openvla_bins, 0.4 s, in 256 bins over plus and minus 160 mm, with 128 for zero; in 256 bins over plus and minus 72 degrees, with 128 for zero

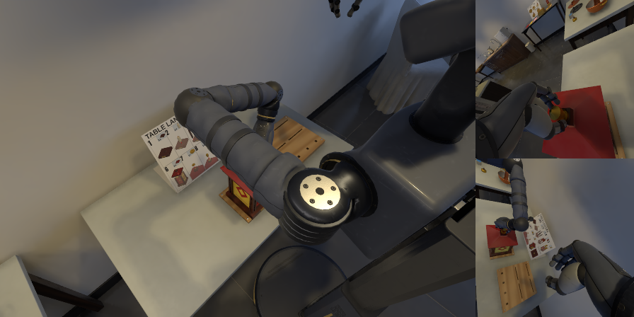R 313 -431 752, 0 61 79, -100 -4 4, 20, tips 15 30 124, 21 64 126, 4 65 125, -12 65 121, -27 67 109. L 59 -10 897, 0 61 79, 31 -75 58, 33, tips 19 -22 124, 25 -72 126, 5 -70 125, -10 -42 56, -22 -41 51. Base. Camera 1795, 0 -61 -79

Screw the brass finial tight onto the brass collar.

128 128 128 128 128 128 52 128 128 128 128 128 128 128 128 128 128 128 128 128 128 128 128 128 128 128 128 128 108 126 128 128 128 128 128 128 127 128 128 128 132 128 128 131 128 128 128
